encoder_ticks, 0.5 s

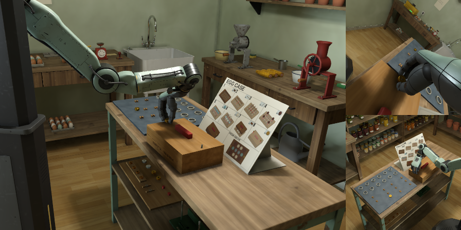R joints 69 36 61 36 -107 -102, 383 -477 107, 0 0 -100, 75 66 0, 21, tips 20 35 149, 31 76 150, 8 76 150, -13 48 80. Torso joints 785. Base. Camera -1001 -586 674, 93 6 -37, 8 -100 4
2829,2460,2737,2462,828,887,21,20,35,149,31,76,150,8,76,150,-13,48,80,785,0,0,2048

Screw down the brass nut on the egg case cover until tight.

2841,2406,2834,2477,879,1027,3,22,65,138,29,61,145,8,61,144,-13,48,74,785,0,0,2048
